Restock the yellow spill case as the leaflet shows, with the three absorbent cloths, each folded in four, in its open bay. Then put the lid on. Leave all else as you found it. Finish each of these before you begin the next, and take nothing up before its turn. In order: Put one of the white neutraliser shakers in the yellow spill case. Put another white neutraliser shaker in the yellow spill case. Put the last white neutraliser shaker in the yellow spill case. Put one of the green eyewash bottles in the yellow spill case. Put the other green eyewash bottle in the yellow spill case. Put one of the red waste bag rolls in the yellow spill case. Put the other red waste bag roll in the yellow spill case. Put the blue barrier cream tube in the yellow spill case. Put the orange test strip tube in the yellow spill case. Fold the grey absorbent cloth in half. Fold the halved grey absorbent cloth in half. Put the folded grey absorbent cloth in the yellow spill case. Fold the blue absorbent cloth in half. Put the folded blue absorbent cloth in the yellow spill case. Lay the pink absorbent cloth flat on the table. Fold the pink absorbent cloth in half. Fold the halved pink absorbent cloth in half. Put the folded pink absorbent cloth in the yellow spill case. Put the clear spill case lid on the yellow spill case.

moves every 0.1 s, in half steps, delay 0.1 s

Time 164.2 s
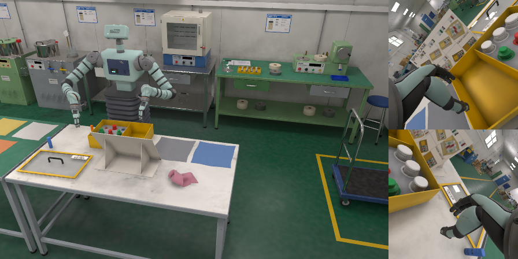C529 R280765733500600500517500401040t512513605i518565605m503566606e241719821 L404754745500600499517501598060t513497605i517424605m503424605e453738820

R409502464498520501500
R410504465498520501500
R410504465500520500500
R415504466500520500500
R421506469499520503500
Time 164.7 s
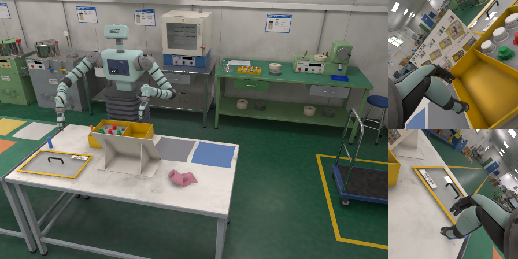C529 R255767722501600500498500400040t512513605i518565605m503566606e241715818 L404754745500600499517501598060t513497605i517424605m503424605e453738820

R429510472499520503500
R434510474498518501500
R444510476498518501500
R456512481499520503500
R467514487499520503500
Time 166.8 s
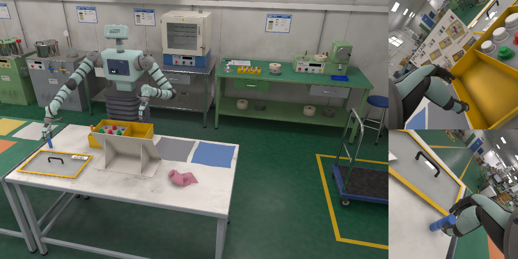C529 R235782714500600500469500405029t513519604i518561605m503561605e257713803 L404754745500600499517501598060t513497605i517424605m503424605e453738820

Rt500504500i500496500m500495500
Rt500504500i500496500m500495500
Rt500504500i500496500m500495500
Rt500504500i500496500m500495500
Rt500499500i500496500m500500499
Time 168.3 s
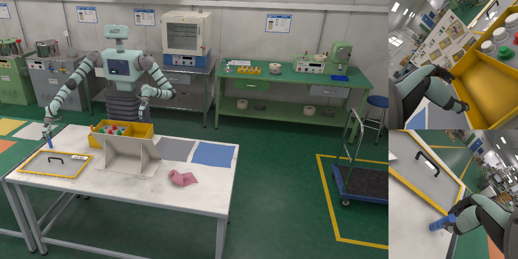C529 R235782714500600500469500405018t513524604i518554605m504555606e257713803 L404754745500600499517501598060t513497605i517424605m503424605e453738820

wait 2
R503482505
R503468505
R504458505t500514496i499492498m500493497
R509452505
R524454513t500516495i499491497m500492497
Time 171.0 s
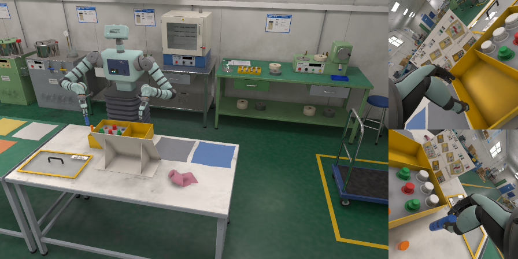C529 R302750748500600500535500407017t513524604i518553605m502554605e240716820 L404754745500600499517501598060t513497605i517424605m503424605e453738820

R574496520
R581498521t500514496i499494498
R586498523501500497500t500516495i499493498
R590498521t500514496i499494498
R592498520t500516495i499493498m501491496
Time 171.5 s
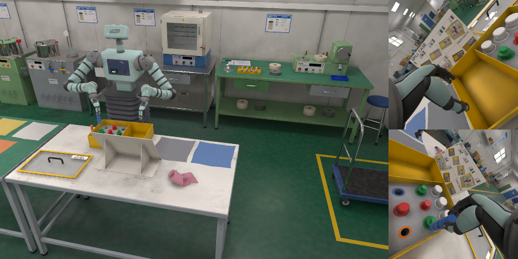C529 R325750753500600500538500407017t513524605i518553605m503555605e253720811 L404754745500600499517501598060t513497605i517424605m503424605e453738820

R592500520t500518494i499492497
R589500519i500491497m501490496
R586500517t500516495i500493498m501491497
R580500515t500514496i500495499m501492497
R570502511t500516495i499494498m501491496
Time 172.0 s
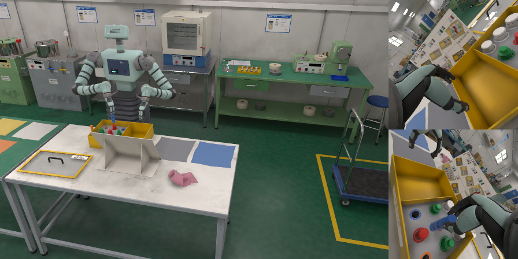C529 R350751757500600500538500407017t513524605i518553605m503555605e272724804 L404754745500600499517501598060t513497605i517424605m503424605e453738820

R559504507t499514496i499494498m501492496
R546510504t499513496i499495498
R534520501
R520538499m501492497
R509552500t500515495i500494498
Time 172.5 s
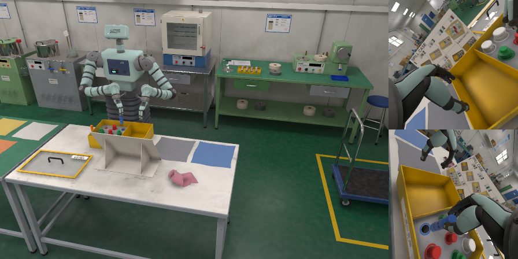C529 R362757758500600500538500407017t512524605i518553605m503555605e283725803 L404754745500600499517501598060t513497605i517424605m503424605e453738820

R501544502t500517495i500492498m501491497
R499530503t501518494i500491497m501490496
R499514503t500515495i499493498
Rt500512496i499495498m501491496
hold
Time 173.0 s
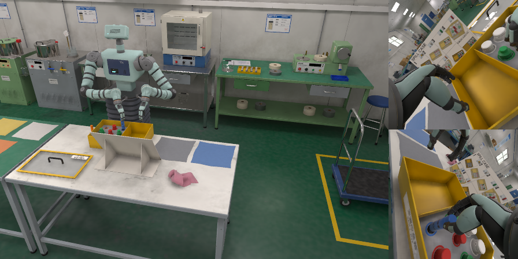C529 R362765758500600500538500407017t512524604i518552605m503555605e283728805 L404754745500600499517501598060t513497605i517424605m503424605e453738820

hold
Ri499496499m500492497
hold
R496496502e497492495
hold
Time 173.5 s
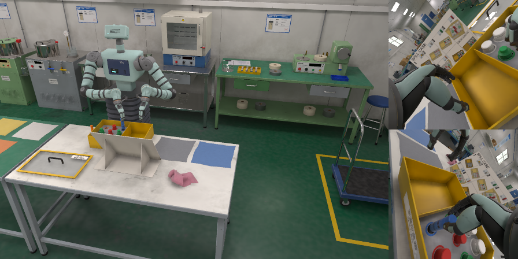C529 R362765758500600500538500407017t512524604i517553605m503555605e283727805 L404754745500600499517501598060t513497605i517424605m503424605e453738820

R496496502
hold
hold
hold
R499500503
R497504504
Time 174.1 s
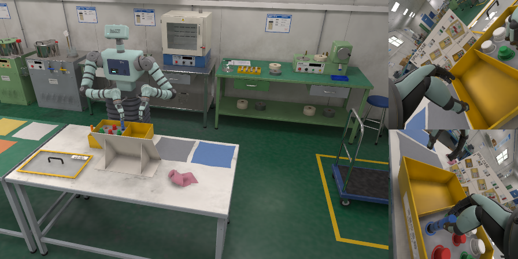C529 R362765758500600500538500407017t512524604i517553605m503555605e283727805 L404754745500600499517501598060t513497605i517424605m503424605e453738820

R496506502
R498508501
R499508503
R499508503
R499508503
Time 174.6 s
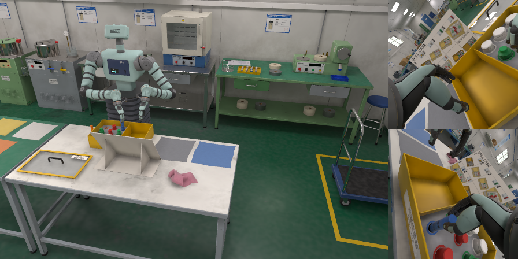C529 R362768758500600500538500407017t512524604i517553605m503555605e283728805 L404754745500600499517501598060t513497605i517424605m503424605e453738820

R497508504
R497508504
R499508503
R499508503
R499506503
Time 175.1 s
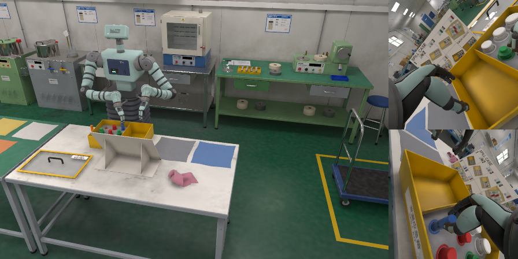C529 R362772758500600500538500407017t512524604i517553605m503555605e283729806 L404754745500600499517501598060t513497605i517424605m503424605e453738820

R499506503
R498508501
R498508501
R499508503
R499508503
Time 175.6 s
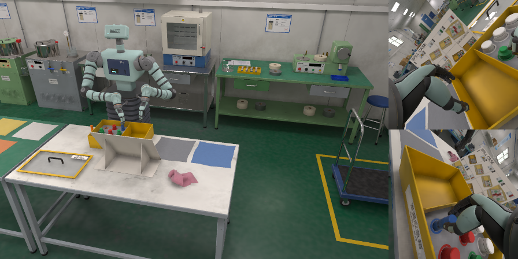C529 R362775758500600500538500407017t512524604i517553605m503555605e283730807 L404754745500600499517501598060t513497605i517424605m503424605e453738820

R499508503
R499508503
R499508503
R499508503
R499506503
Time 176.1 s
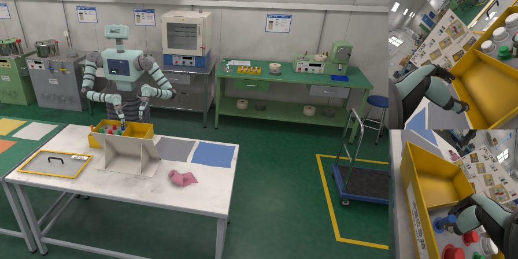C529 R362778758500600500538500407017t512524604i517553605m503555605e284731808 L404754745500600499517501598060t513497605i517424605m503424605e453738820

R499506503
R498508501
R496508502
R497508504
R499508503
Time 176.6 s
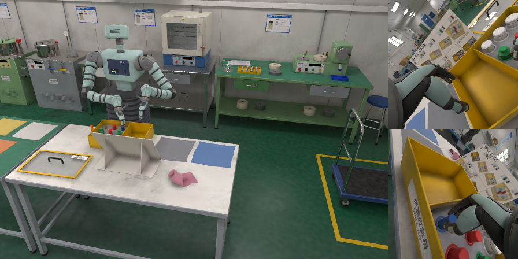C529 R362781758500600500538500407017t512524604i517553605m503555605e284732808 L404754745500600499517501598060t513497605i517424605m503424605e453738820

R499506503
Rt501514496i500495498m501491496
Rt501515496i500493498
Rt501517495i500492498m501490496
Rt501518494
R498498501
hold
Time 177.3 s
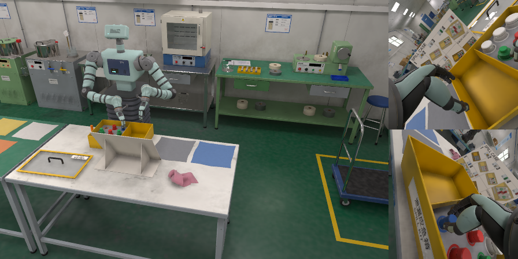C529 R362781758500600500538500407016t513524604i518552605m504554605e284732809 L404754745500600499517501598060t513497605i517424605m503424605e453738820

R499498503
hold
hold
hold
R499496503
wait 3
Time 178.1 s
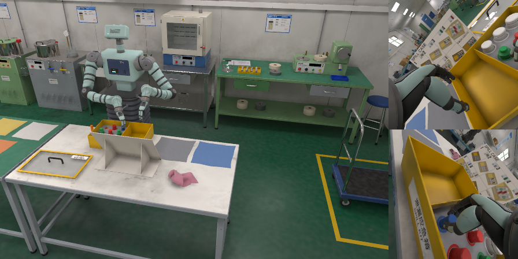C529 R362781758500600500538500407016t513524604i518552605m504554605e284732809 L404754745500600499517501598060t513497605i517424605m503424605e453738820

Rt501512497i499495499m500493498
Rt500503500i500499500m500498500
Rt500499500i500501500m500501500
Rt500499500i500501500m500502500
Rt500499500i500502500
R498498501t500498500i500503500m500502500
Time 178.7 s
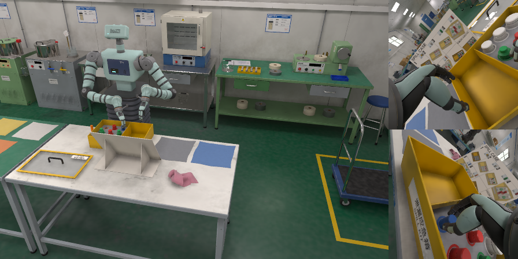C529 R362781758500600500538500407021t513522605i518554605m503557605e284732809 L404754745500600499517501598060t513497605i517424605m503424605e453738820

Rt500493500i500508500m500506500
Rt500494500m500506500
Rm500504500
hold
hold
hold
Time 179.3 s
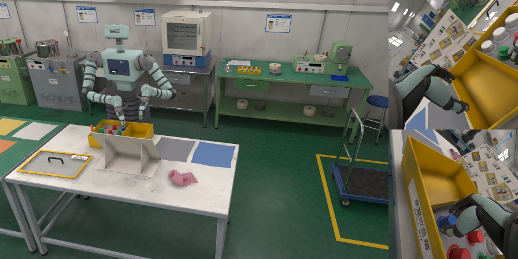C529 R362781758500600500538500407034t513516605i518563605m503562605e284732809 L404754745500600499517501598060t513497605i517424605m503424605e453738820

Ri500501500
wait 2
R497488504
R497476504
R496462502
R495454503m500501500
R487460504
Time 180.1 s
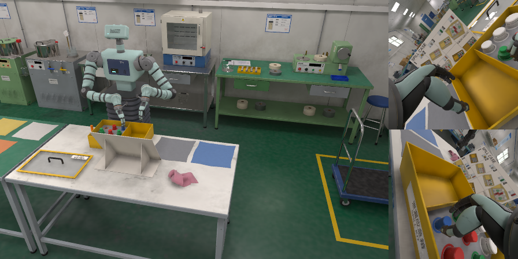C529 R362774758500600500538500407034t513516605i518563605m503562605e283731808 L404754745500600499517501598060t513497605i517424605m503424605e453738820

R471472505
R448478507
R431480509
R418484510e427488515
R410488512t500499500i500501500e421484520
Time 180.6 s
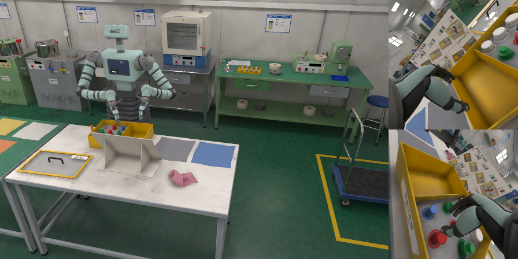C529 R347769759501600500538499407035t513516605i518563605m503563605e268729810 L404754745500600499517501598060t513497605i517424605m503424605e453738820

R408490511e422484526
R411492509501502502500
R418496509501508502500
R419500508500516500500
R417506507500522500500
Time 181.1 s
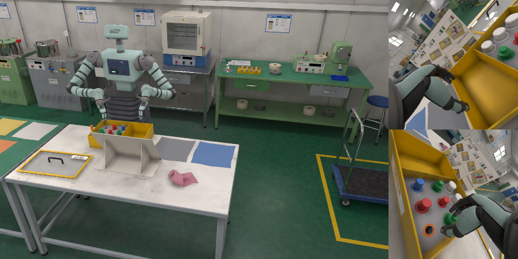C529 R322767761500600500532500405036t513515605i518564605m503563605e249726819 L404754745500600499517501598060t513497605i517424605m503424605e453738820

R415512508501524502500
R417516507501526502500
R423520506500526500500
R440524504498526501500e482502531
R459528502499524503500
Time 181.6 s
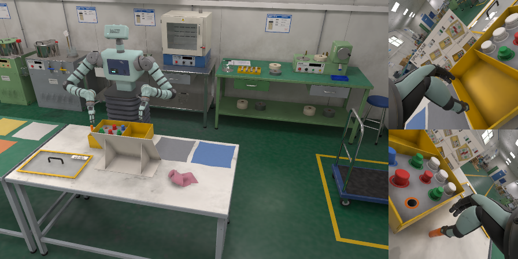C529 R301773762500600500508500400036t513515605i518564605m503563605e240725831 L404754745500600499517501598060t513497605i517424605m503424605e453738820

R479534501501516502500
R495538503500508500500
R499536503
R499528503
R501514502
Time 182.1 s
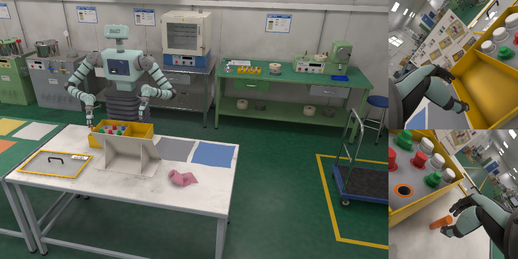C529 R298783762500600500500500400036t513515605i518564605m503563605e242729834 L404754745500600499517501598060t513497605i517424605m503424605e453738820

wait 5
R501498502
hold
hold
hold
R501496502t500503500i499498500m500499500
R503494501t500508499i499495500m500498500
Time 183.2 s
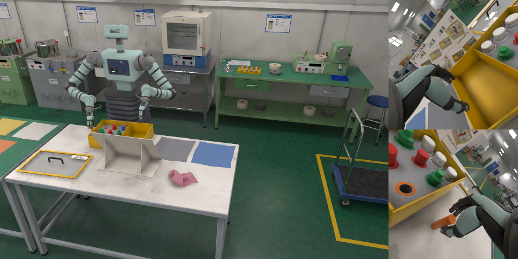C529 R299784762500600500500500400035t513515605i518563605m503563605e242730834 L404754745500600499517501598060t513497605i517424605m503424605e453738820

Rt500506500i500495500m500495500
Rt500505500i500495500m500495500
Rt500503500i500495500m500495500
Rt500504500i500495500m500495500
Rt500504500i500495500m500495500
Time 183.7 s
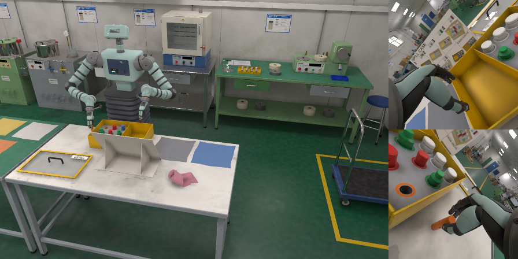C529 R299783762500600500500500400021t513523604i518556605m503557605e242730833 L404754745500600499517501598060t513497605i517424605m503424605e453738820

Rt500504500i500495500m500495500
Rt500504500i500495500m500495500
Rt499500500i500495500m500499500
Rt500502499i500498499m500499499
Rt500510497i500495498m500497498
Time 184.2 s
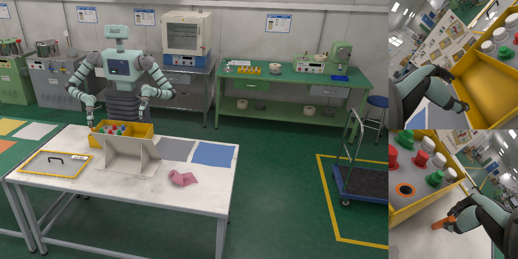C529 R299783762500600500500500400015t513524605i518550606m503553606e242730833 L404754745500600499517501598060t513497605i517424605m503424605e453738820

Rt502517495i500492497m501495498
Rt501514496i500493498
hold
Rm500494497
hold
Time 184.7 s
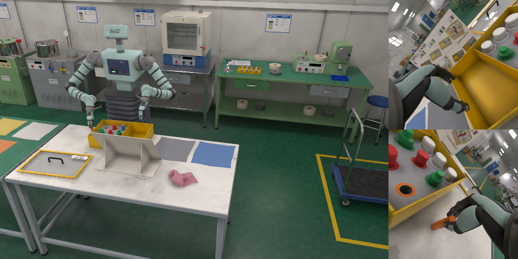C529 R299783762500600500500500400011t513527604i518549605m504553605e242730833 L404754745500600499517501598060t513497605i517424605m503424605e453738820

hold
R501486502
R501472502
R501458502
R504446503
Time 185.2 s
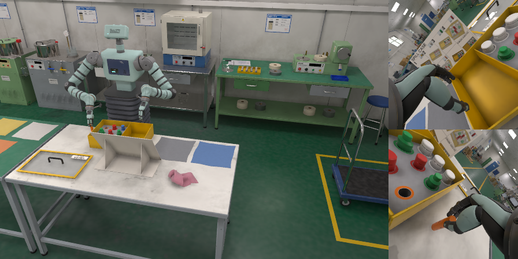C529 R299778762500600500500500400011t513527604i518549605m503553605e241728833 L404754745500600499517501598060t513497605i517424605m503424605e453738820

R504430503e487476482
R504422503e485470478
R504430505500494500500t502514495i499492497m500494498
R509442505500488500500t502516494i499491496m500493498
R513452505500482500500t502517494
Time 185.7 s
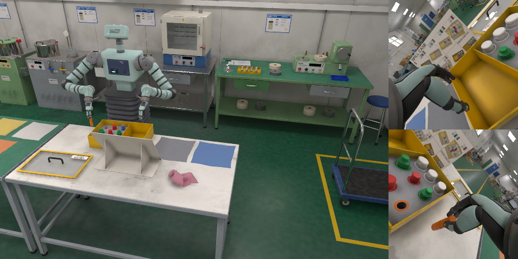C529 R301760762500600499505499400010t514528604i518549605m503553605e238722828 L404754745500600499517501598060t513497605i517424605m503424605e453738820

R518458505502478499500t501511497i499494498m501494498
R524464504502474499500
R530472503500474500500m501493497
R536482505500478500500
R545490505500482500500t500512496m501492497
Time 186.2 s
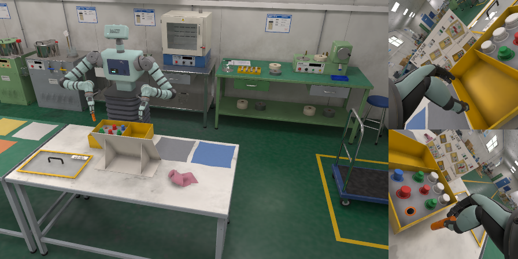C529 R308752763500600500527500404010t514528604i518548605m503553605e238717823 L404754745500600499517501598060t513497605i517424605m503424605e453738820

R563500505500490500500
R578508505
R568518503
R549528501499500498500
R528542502
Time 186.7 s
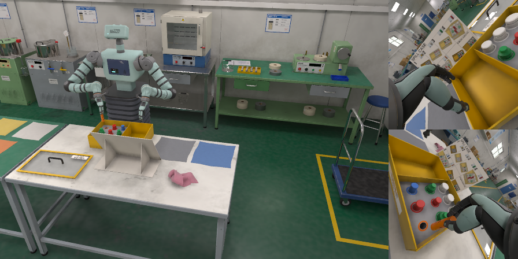C529 R325756764500600500531500405010t514528604i518548605m503553606e250723816 L404754745500600499517501598060t513497605i517424605m503424605e453738820

R511550504
R502542504
R499528503m501491497
R498514501
hold
